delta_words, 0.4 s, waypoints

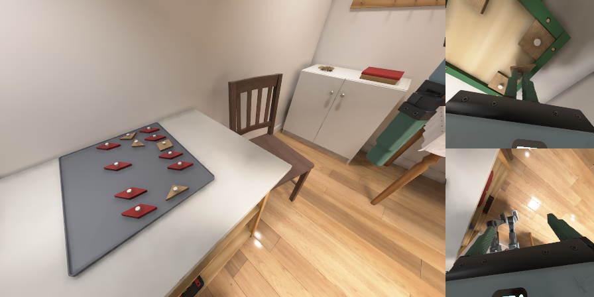R 279 144 150, 0 100 0, 100 0 -1, 110. L -756 355 112, -1 100 0, -95 -1 30, 11. Base. Head 0 41. Camera 419, 0 66 75, 100 0 0

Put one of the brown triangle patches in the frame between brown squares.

R right 0 L left 2 down 2 near 2 tipaway 0 close 11 B500500500
